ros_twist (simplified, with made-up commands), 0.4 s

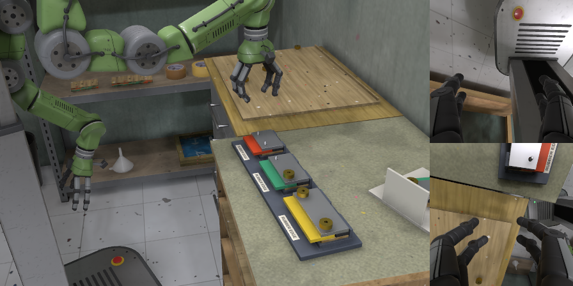R 508 -242 958, 0 0 -100, -99 16 0, 65, tips 19 -46 147, 18 35 147, -18 36 147, -18 -33 147. L 59 189 552, -42 0 -91, 0 -100 0, 126, tips 18 74 147, 18 -74 147, -18 -74 147, -18 74 147. Base. Camera -165 -1153 1465, 44 74 -50, 85 -53 -5

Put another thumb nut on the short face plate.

right_twist: {linear: {x: 0.045, y: 0.088, z: 0.002}, angular: {x: -0.01, y: 0.00, z: 0.09}}
right_gripper: {position: 0.039}
right_thumb: {thumb_x: 0.000, thumb_y: 0.035, thumb_z: 0.000}
right_index: {index_x: 0.000, index_y: -0.013, index_z: 0.000}
right_middle: {middle_x: 0.000, middle_y: -0.014, middle_z: 0.000}
right_ring: {ring_x: 0.000, ring_y: 0.008, ring_z: 0.000}
left_twist: {linear: {x: 0.000, y: 0.000, z: 0.000}, angular: {x: 0.00, y: 0.00, z: 0.00}}
left_gripper: {position: 0.126}
left_thumb: {thumb_x: 0.000, thumb_y: 0.000, thumb_z: 0.000}
left_index: {index_x: 0.000, index_y: 0.000, index_z: 0.000}
left_middle: {middle_x: 0.000, middle_y: 0.000, middle_z: 0.000}
left_ring: {ring_x: 0.000, ring_y: 0.000, ring_z: 0.000}
cmd_vel: {linear: {x: 0.000, y: 0.000}, angular: {z: 0.000}}
